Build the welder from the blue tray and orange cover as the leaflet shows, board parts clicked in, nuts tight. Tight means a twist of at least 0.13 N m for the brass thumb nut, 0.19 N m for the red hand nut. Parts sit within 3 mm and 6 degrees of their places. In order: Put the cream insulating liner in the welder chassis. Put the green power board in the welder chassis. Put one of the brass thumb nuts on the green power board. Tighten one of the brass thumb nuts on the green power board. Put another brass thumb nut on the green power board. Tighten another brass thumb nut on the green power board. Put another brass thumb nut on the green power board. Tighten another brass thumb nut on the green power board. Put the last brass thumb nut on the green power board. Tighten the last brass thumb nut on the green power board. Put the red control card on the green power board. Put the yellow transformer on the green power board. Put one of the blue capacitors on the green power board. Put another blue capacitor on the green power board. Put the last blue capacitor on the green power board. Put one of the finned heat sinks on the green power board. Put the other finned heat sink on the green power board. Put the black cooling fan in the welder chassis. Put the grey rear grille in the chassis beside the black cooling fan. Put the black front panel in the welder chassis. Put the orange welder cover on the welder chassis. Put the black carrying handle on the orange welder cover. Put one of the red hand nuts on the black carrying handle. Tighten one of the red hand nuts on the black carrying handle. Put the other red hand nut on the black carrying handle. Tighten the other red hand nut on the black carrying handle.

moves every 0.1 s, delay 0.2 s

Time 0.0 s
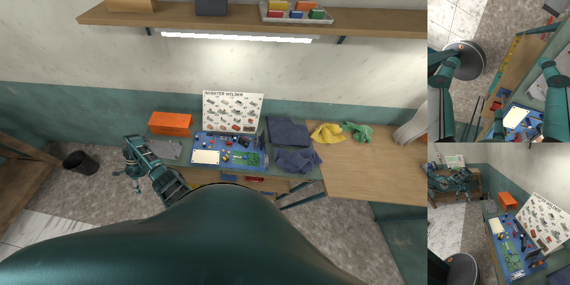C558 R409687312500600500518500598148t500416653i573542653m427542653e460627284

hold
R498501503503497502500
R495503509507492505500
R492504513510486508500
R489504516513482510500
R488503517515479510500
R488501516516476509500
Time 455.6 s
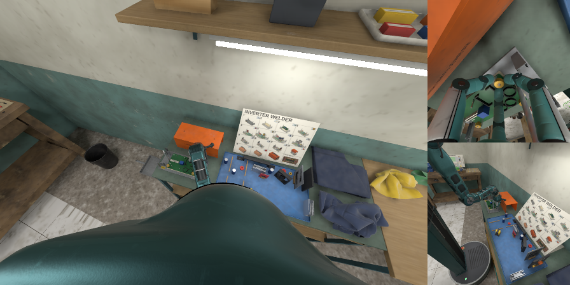C558 R474707345492600495501495400023t500480653i517510652m483510652e496646266

hold
R500500500
hold
hold
R500500500501502500500t500504500i496498500m503498500
R500500500501507500500t500504499i496498499m503498499
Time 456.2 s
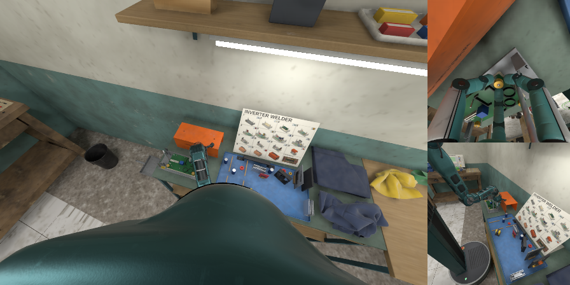C558 R474707345491599495502495400023t500480652i517510652m483510652e496646266

R499500499500521500500t500502500i499499500m501500500
R500500499500533500500t500497500i502501500m499501500
R499500499501524499500
R499500499501505499500
R499500499501482499500
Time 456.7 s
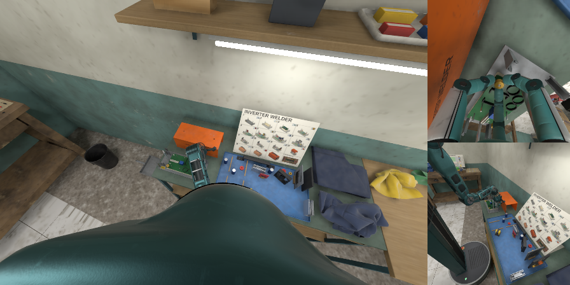C558 R474707345489599497469494405020t500482652i516509652m483510652e495646266

R500500499501468499500t500503500i498499500m501499500
R502500499501477500500t500502499i498499499
R502500500502495501500t500505498i494496497m506497497
R501500499502518501500t500509496i489494494m511494494
R500500498501532500500t500497501i502501501m498501501
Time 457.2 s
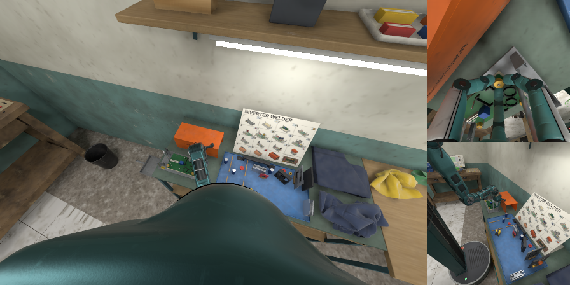C558 R474707344491599494498494400019t500483652i515509652m485509652e496646267

R499500499501523500500i505503503
R499499499502505499500t500494503i506503503m497502502
R500500499501482499500t500497501m498501501
R500500500501468500500t500503500i498499500m501499500
R501500500502477500500t500504498i495497498m503498499
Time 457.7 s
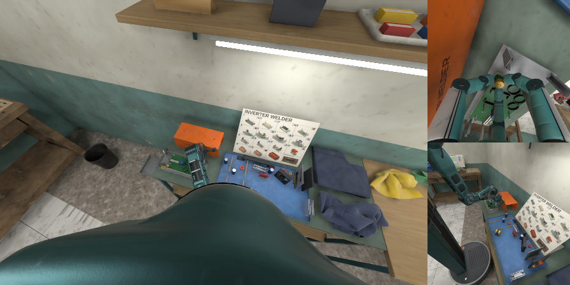C558 R474707345490599497472494404022t500480653i517510653m484509652e495646266

R501500499502495500500t500507497i491495495m508495496
R500500499501518500500t500510495i487492493m513493493
R500500499500532500500t500509496i488493493m513492493
R500499499501523500500t500505498i492496496m509495495
R499499500502505500500t500499501i499500500m503499499
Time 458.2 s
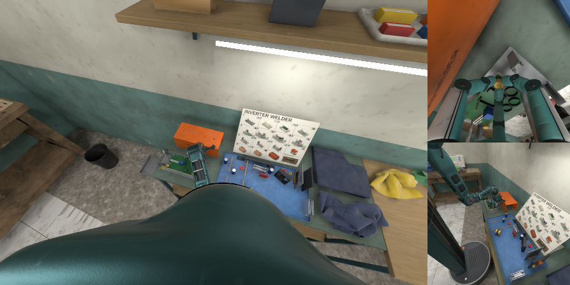C558 R474707344490599496480494402013t500486651i512507651m486508652e495646266

R499499500502482500500t500495502i504502502m498501501
R500499500502468500500t500498501i501500501m501500500
R501500500502477500500t500504498i494497497m506497497
R501500500502496500500t500509496i488493494m511493494
R501500499501518500500t500510496i487493493m513493493
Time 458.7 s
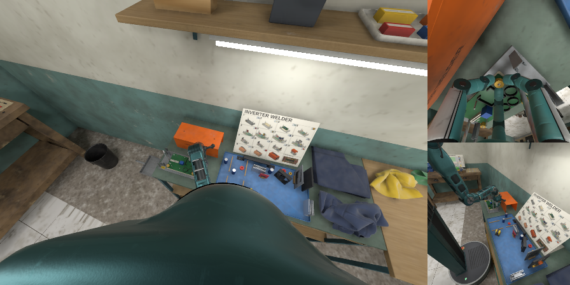C558 R474707345491599495492494401018t500483652i515509652m485509652e496646267

R500500499500532500500t500504498i493496496m508495496
R500500499501523500500t500501500i498499499m503498499
R500499499502504499500t500498500i501501500m499500500
R500500499501482499500t500498500i502501500m499501500
R500500500501468500500t500499500i499500500m501499499
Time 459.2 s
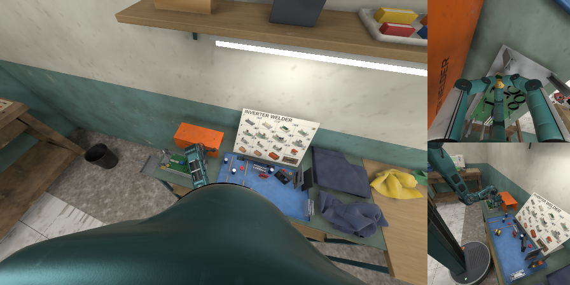C558 R474707345490599498468494406014t500486651i514508651m486508652e495646267

R501500500501477500500t500504499i494496497m506496497
R501500499502496501500t500508497i489493495m511493495
R501500499501518501500
R501500499500532500500t500504498i494497497m507496497
R500500499501523500500t500501500i499499500m502499499
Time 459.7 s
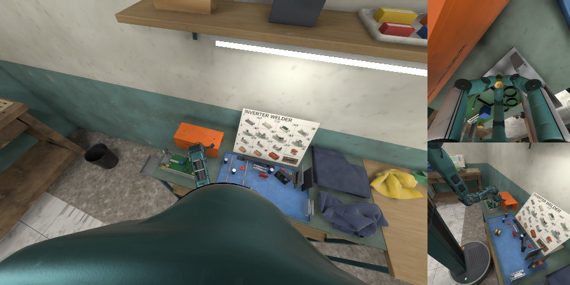C558 R474707345491599495492495400014t500486651i513507651m486508652e496646266

R500499499502504499500t500499500i501501500m500500499
R500500499501482499500t500498500i501501500m499501500
R500500500501468500500t500499501i499500500m501499500
R501500500501477500500t500503499i494497498m505497498
R501500499502495501500t500507497i490494495m510494495
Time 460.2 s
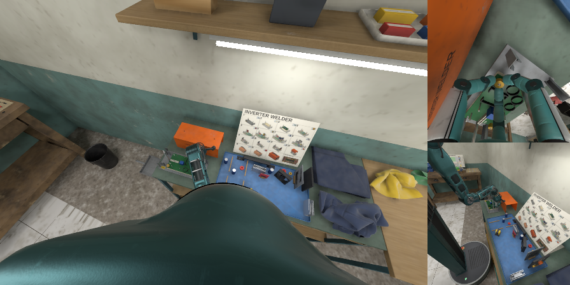C558 R474707345491599495485494401017t500484651i515509652m485509652e495646266

R501500499501518501500t500508496i489494494m512493494
R500500499500532500500t500504498i494497497m507496497
R500499499501523500500t500501500i499499500m502499499
R500499499502504499500t500498501i501501501m499500500
R500499500501482499500t500498500i502501500m499501500
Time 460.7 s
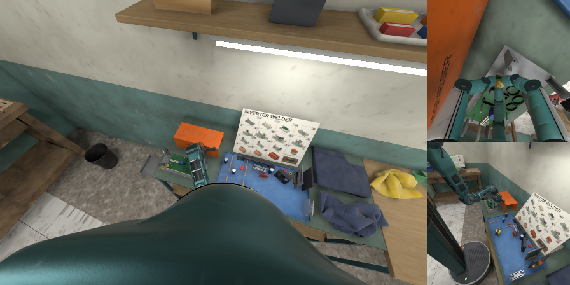C558 R474707344490599497469493405014t500486651i513507651m486508652e495646266

R500500500501468500500t500499501i499500500m501499500
R501500500502477500500t500503499i494497498m506497498
R501500500502496500500t500507497i490494495m510494495
R500500499501518501500t500508496i489494494m512493494
R500500499500532501500t500505498i492495496m510495495
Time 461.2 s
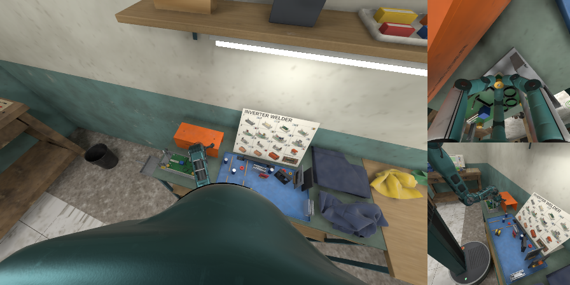C558 R474707345491600495498495400015t500485652i513508652m485509652e496646266

R500499499501524500500t500506497i491495495m511494494
Rt500506497i490494494m512493493
Rt500507497i489494494m513493493
Ri488493494m513492493
R500499500t500506498i491495496m510494495
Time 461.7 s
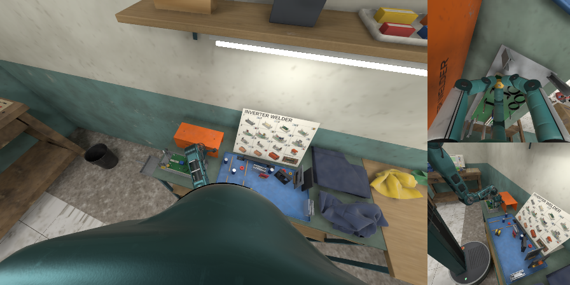C558 R474707344489599498466494406013t500486651i512507651m486508652e495646266

R499499500501499500500t500502499i497498498m503498498
R499499499501495500500t500499500i501500500m499500500
R499500500501480500500t500498500m499501500
R499500500501468500500t500500501i499499500m501499500
R501500500502477500500t500505499i493496497m507496497
R501500499502496501500t500509496i487493493m512493494
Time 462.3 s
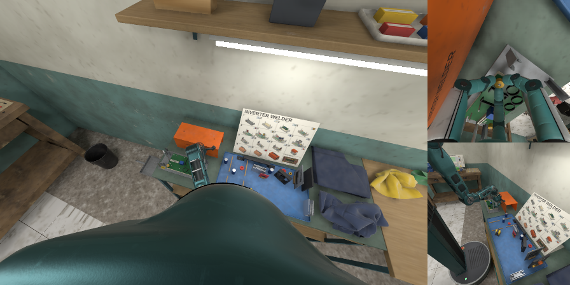C558 R474707345491599495485494401017t500484652i515508652m485509652e495646267

R501500499501518501500t500506497i490494495m509495496
R500500499500532501500t500504498i494497497m505497497
R500500499501524500500t500501500i499499499m502499499
R500500499502505499500t500499500i501501500m499500500
R500500499501482499500t500498500i501501500m499501500
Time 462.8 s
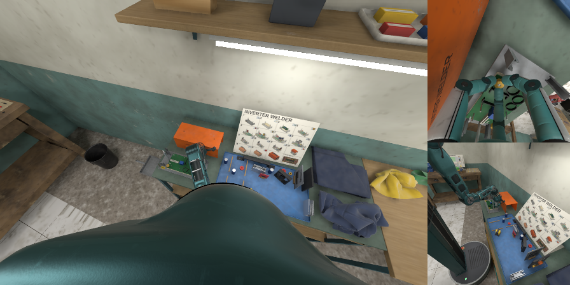C558 R474707344489599497470494405014t500486652i513508652m486508652e495646266

R500500500501468500500t500499500i499500500m501500500
R501500500501478500500
R501500499502496501500t500505498i493496497m506497497
R501499499501518501500t500509496i489494494m511494494
R500500499500532500500t500507497i491495495m509495495
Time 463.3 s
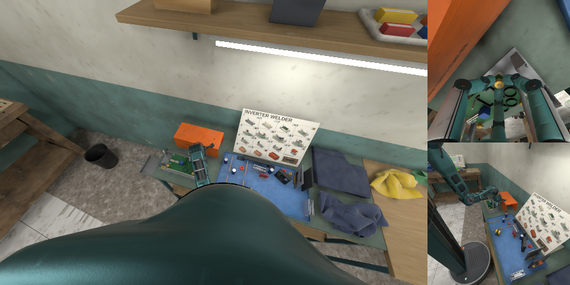C558 R474707345492599495498494400017t500484652i515508652m485509652e496646266

R499500499501523500500t500503498i495497497m506496497
R500499499502505500500t500498500i500500499m501499499
R500499499501482500500t500495501i503502501m498501501
R500499500501468500500t500499501i500500501m500500501
R501500500502477500500t500504499i495497498m505497498
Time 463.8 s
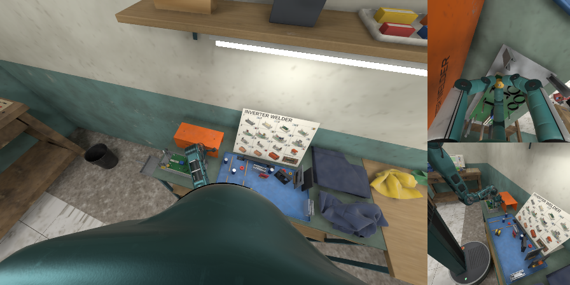C558 R474707345490599497472494404015t500485651i514508651m486508652e495646266

R501500499502496500500t500508497i489494495m510494495
R500500499501518500500t500510495i487492492m513493492
R500500499500532500500t500507497i491495495m510494495
R500499499501523500500t500501500i498499499m503498499
R500499499502505500500t500498501i501501501m499501501
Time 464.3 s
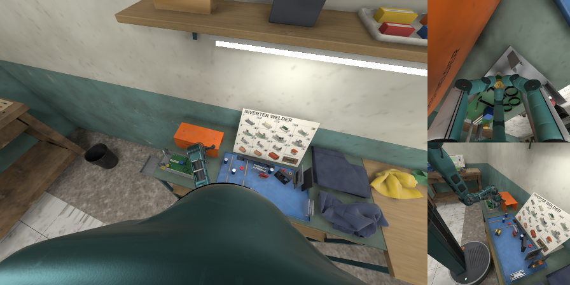C558 R474707345491599495487494401013t500486651i513507651m486508652e495646266

R500499500501482500500t500498500i502501500m498501500
R500500500501468500500t500499501i500500501m501500500
R501500500502477500500i499499499
R501500499502495500500t500505498i493496497m507496497
R500500499501518500500t500508496i489493494m512493494
